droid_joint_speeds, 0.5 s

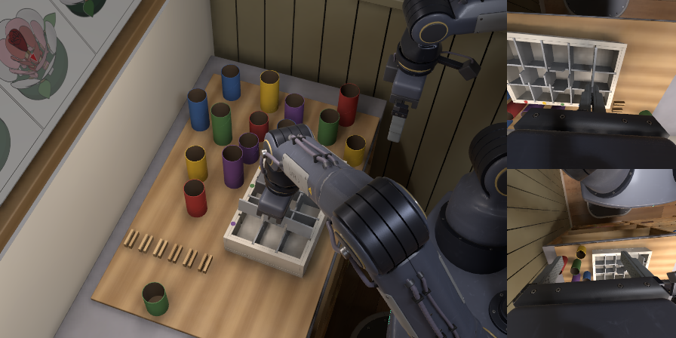R joints -18 -16 4 117 -18 86 25, 260 -212 261, 0 0 -100, 1 100 0, 110. L joints -33 39 2 98 -26 53 49, 432 -18 105, 10 0 -100, 5 100 0, 2. Torso joints 500. Base. Camera 235 605 1183, 21 -54 -82, -94 -34 -1

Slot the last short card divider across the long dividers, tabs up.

[0.00, 0.00, 0.00, 0.00, 0.00, 0.00, 0.00, 0.00, 0.00, 0.03, -0.01, 0.01, -0.01, -0.04, 0.01, 1.00, 0.000, 0.000, 0.000, 0.000]
